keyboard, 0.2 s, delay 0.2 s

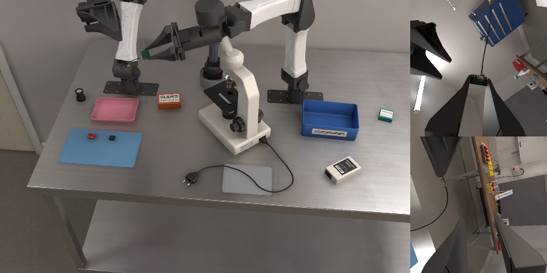R -249 751 1067, 19 33 -92, -5 -94 -35, 42. L -166 804 1045, -97 14 -20, 25 64 -73, 24. Camera 1176, -1 74 67, 100 2 0

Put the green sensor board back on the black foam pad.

R> d14 f1 w1 L> r11 s3 i18 q3 j4 x10
